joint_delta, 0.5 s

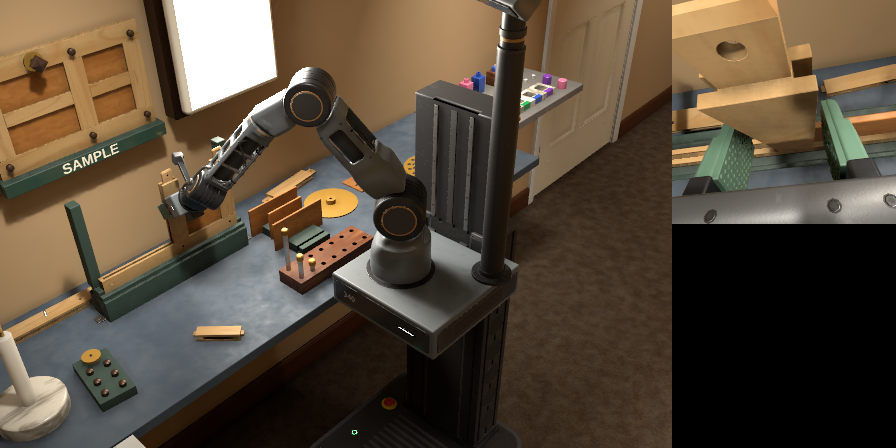R joints 52 29 110 -103 31 129, 327 -496 1029, 1 -83 -56, -100 -1 0, 56. Torso joints 542. Base. Camera 1063 882 1964, -56 -61 -56, -71 70 -5

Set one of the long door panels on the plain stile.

R478457566525520526500 B500500500
